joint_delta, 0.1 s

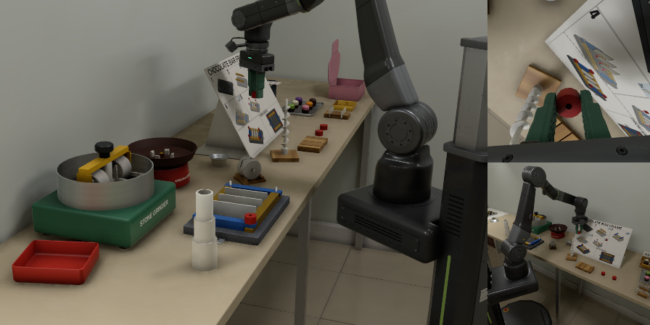R joints -18 30 80 0 70 -70, 553 91 193, 0 0 -100, 100 -3 0, 24. Torso joints 408. Base. Camera -958 1314 639, 75 -58 -32, -61 -79 1

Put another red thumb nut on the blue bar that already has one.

R448483513506505460476 B500500500
